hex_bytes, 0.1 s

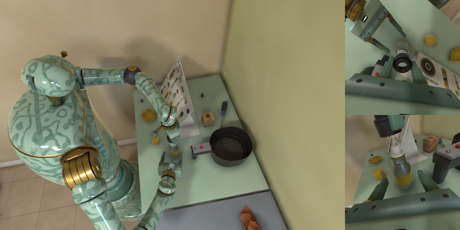R -78 994 442, 11 31 94, 99 -1 -11, 80. L -73 887 487, 1 100 0, -45 0 89, 45. Base. Camera 1071, -6 82 57, 100 8 0

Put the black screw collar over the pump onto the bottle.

7E47FD87F80080080046C8017FF863800800800A5E800800800
